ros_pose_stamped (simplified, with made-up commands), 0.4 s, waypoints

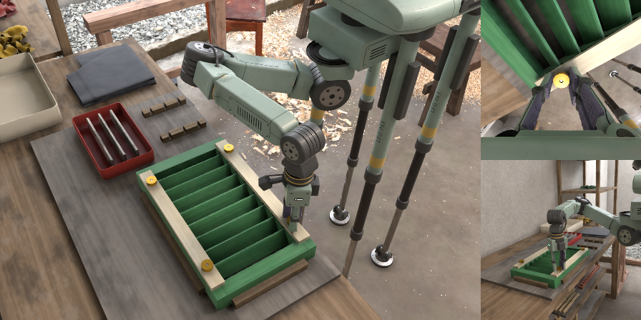R 525 243 100, 0 0 -100, -56 -83 0, 29. Base. Camera 1007 747 981, -39 -59 -71, -83 56 0
pose: {position: {x: 0.5248, y: 0.2429, z: 0.0996}, orientation: {x: 0.955, y: -0.295, z: 0.003, w: 0.001}}
gripper: {position: 0.0294}
base: {forward: 0.0000, left: 0.0000, turn_left: 0.000}

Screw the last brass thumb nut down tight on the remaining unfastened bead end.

pose: {position: {x: 0.5246, y: 0.2420, z: 0.1015}, orientation: {x: 0.983, y: 0.185, z: 0.004, w: 0.005}}
gripper: {position: 0.0404}
base: {forward: 0.0000, left: -0.0001, turn_left: 0.000}
